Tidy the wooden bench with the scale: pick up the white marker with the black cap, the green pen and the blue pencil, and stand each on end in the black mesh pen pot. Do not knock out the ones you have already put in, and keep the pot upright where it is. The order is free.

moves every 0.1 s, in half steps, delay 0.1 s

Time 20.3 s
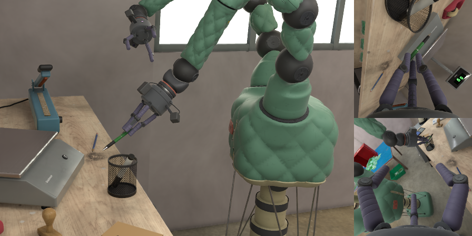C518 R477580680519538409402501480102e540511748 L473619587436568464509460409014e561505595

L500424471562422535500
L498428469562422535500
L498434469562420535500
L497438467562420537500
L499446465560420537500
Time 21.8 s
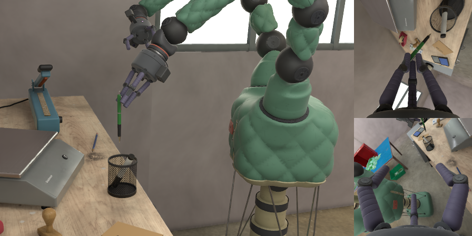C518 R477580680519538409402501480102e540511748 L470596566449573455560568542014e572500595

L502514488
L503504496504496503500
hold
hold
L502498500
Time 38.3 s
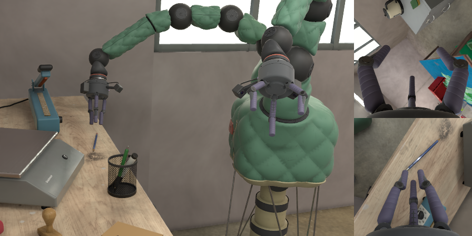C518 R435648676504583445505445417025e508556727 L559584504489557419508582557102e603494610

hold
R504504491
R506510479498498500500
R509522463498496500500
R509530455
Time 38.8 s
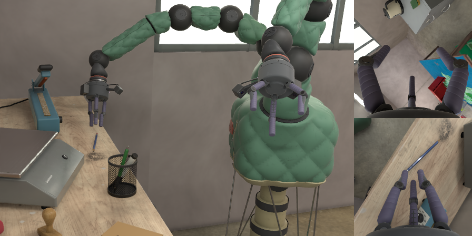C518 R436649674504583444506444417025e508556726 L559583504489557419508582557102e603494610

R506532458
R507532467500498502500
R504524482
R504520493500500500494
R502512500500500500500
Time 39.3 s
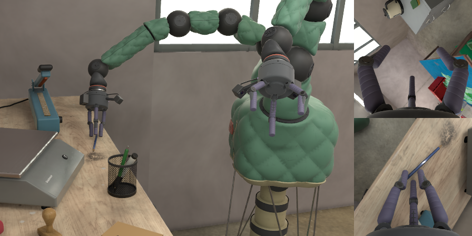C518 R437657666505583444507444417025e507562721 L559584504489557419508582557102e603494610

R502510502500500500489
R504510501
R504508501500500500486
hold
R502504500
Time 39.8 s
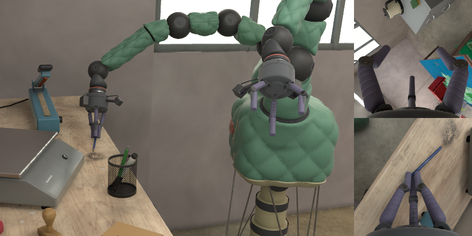C518 R436657666505583444507444417008e507563721 L559584504489557419508582557102e603494610

hold
hold
hold
hold
hold
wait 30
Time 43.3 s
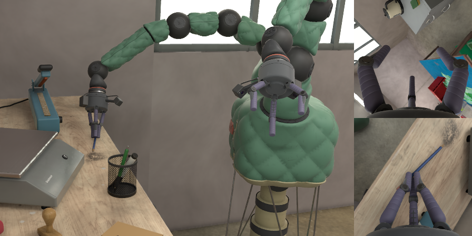C518 R436658666505583444507444417007e507563721 L559583504489557419508582557102e603494610

hold
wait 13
R504492499
R504478499
R505460497
R504448499500498502500
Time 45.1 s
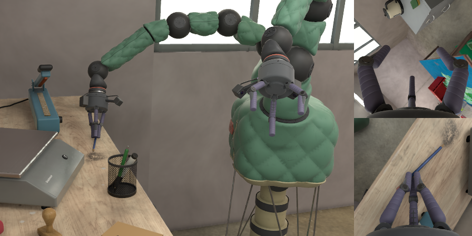C518 R437656666505583444507444417007e507561721 L558584504490557419508582557102e603494610

R504458499
hold
R502490500
hold
hold
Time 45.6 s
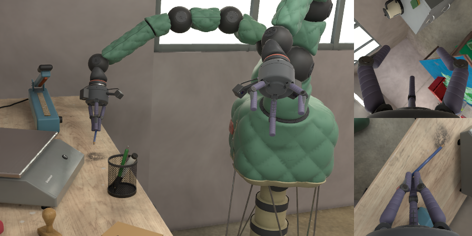C518 R437651665505583444508444417007e508558721 L559584504489557419508582557102e603494610

hold
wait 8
R502484500500500502500
R503468495499496506500
R505440485498488518500
R510414471498478532500
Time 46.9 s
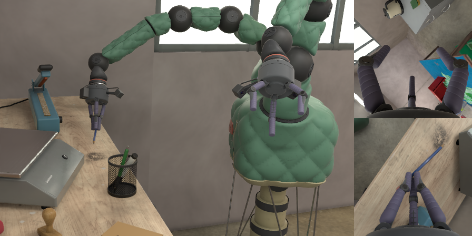C518 R437648665504583444510444418007e509554721 L559584504489557419508582557102e603494610

R514388452498464553500
R520372431500454569500
R526370411507448579500
R531376396512448580500
R536386385519450577500
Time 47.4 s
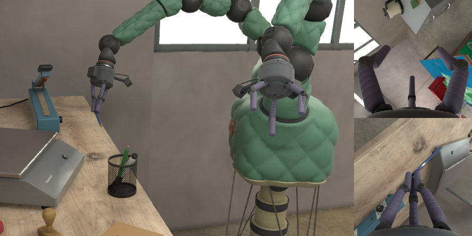C518 R440625652485581444554459426007e521532718 L559583504490557419508582557102e603494610

R537396377524452572500
R538406371529456569500
R539416365534458564500
R540426363537460560500
R540434363540462557500e552500406
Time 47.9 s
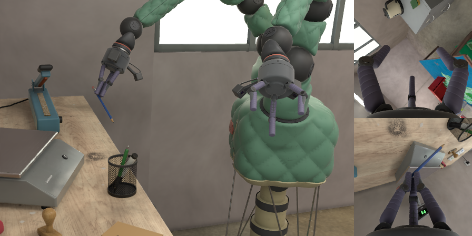C518 R446607628464579450583503445007e531521707 L559584504490557419508582557102e603494610

R540444361544464554500e548516395
R543450360551464553500e546528385
R543458356557464550500
R541468355560464547500
R539480369551472539500
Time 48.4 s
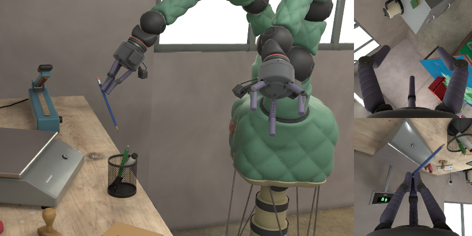C518 R455596599446576464584549478007e541523685 L559584504490557419508582557102e603494610

R535492389537480528500
R526498420523488517500
R519500449
R511500474
hold
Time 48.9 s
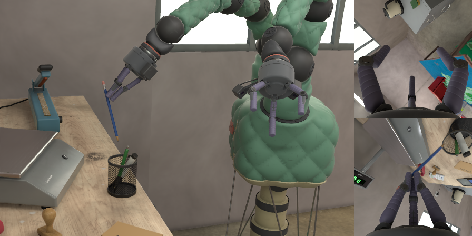C518 R461595575436573475574567506007e546533663 L559584504489557419508582557102e603494610

R505498497
hold
hold
hold
hold
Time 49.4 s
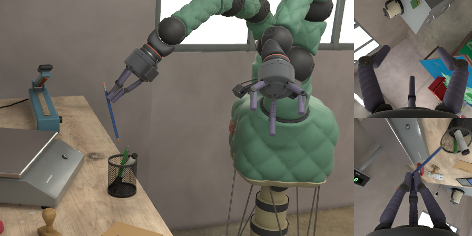C518 R461595574436573475574567506007e546534663 L559584504489557419508582557102e603494610

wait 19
R503504505
R505518503
R512540502
R516562501
R523584498
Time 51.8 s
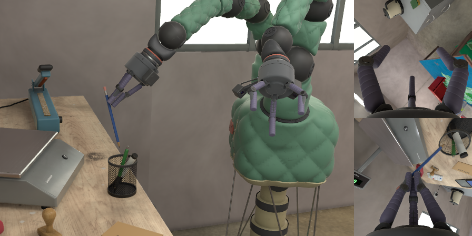C518 R463601574436573475574567506007e546536662 L559584504489557419508582557102e603494610

R527598497
R529598496
R527590495
R523574497
R521562498
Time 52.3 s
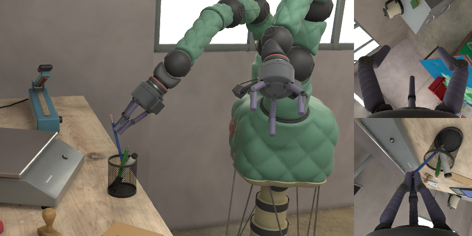C518 R467621573436573475574567506007e547544659 L559584504489557419508582557102e603494610

R516542499
R510526500
R506512501
hold
hold
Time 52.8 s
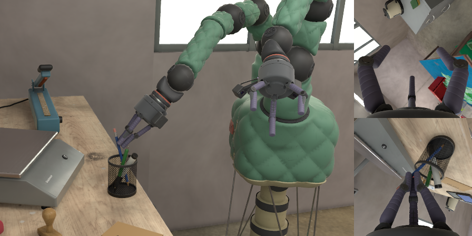C518 R469627572436573475574567506007e547548658 L559584504489557419508582557102e603494610

hold
hold
hold
hold
R504496503500500500511
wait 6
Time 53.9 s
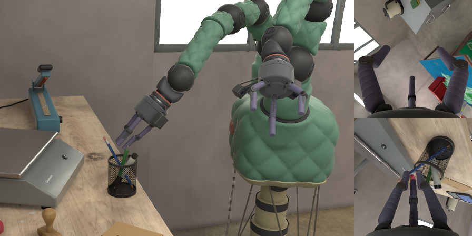C518 R469627573436573475574567506019e547548658 L559584504489557419508582557102e603494610

hold
R507488504
R515476507
R527458516
R542440525500500502500
R559426542499508506500
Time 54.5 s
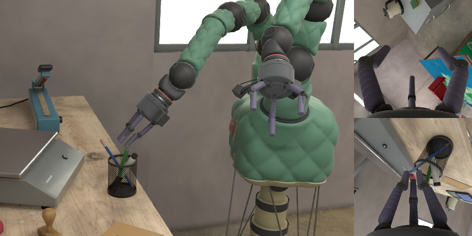C518 R472624574436573475574567506019e549542661 L559584503489557419508582557102e603494610

R572420557496516511500
R581428573494524517500
R585440584494528521540
R585456595495530524540
R582468598496528522540
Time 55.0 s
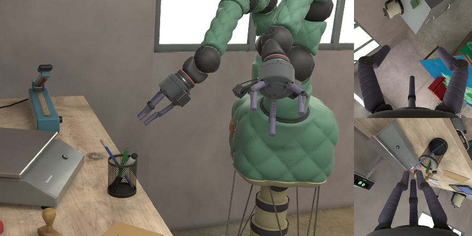C518 R487610586427565481567574495019e563529671 L559584504490557419508582557102e603494610

R571482592498524518540
R560492577500516512540
R541498557501510506540
R529500538500504502540
R516498524500502500540
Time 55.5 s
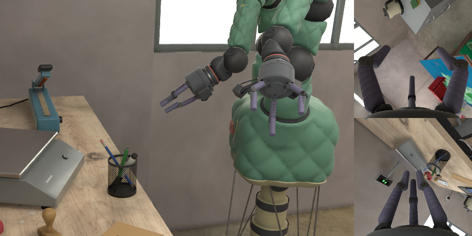C518 R500607602419557490558580486021e571525679 L559584504489557419508582557102e603494610

R510500512500502500540
R503496505500502500540
R502498502500500500540
R502496502500500500540
R502496502500500500540
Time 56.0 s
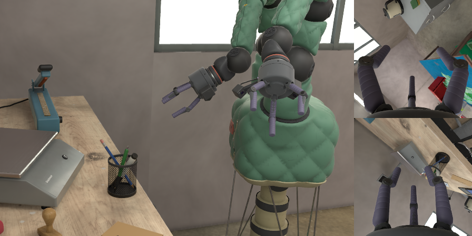C518 R501607604419558491558580485059e572524680 L559584504489557419508582557102e603494610

R504496503500500500540
R502496502500500500536
hold
hold
hold
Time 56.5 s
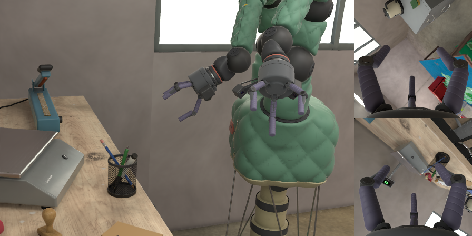C518 R501607604419558491558580485099e572524680 L559584504489557419508582557102e603494610

hold
hold
hold
hold
hold
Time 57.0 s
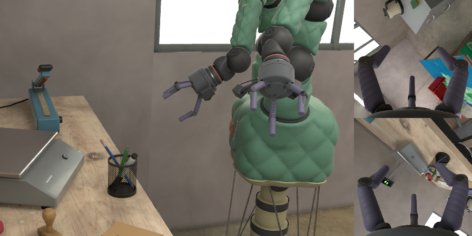C518 R501607604419558491558580485102e572524680 L559584504489557419508582557102e603494610

hold
hold
hold
hold
hold
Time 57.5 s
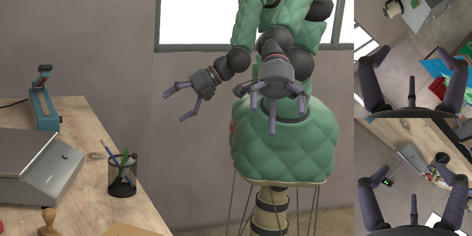C518 R501607604419558491558580485102e572524680 L559584504489557419508582557102e603494610

done
